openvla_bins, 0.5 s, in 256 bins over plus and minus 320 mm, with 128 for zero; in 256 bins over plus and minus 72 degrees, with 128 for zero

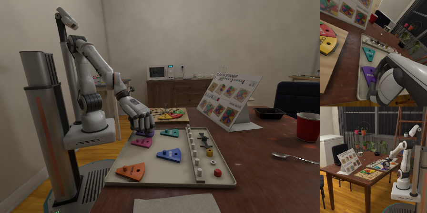R -89 134 759, 5 96 27, 85 10 -51, 11, tips 24 43 155, 25 89 156, 9 61 105, -14 57 94, -30 55 85. Base. Camera 336, -4 -96 -26

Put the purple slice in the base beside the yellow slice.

128 128 128 128 128 128 11 128 128 128 128 125 128 128 128 128 128 128 128 128 128 128 128 128 128
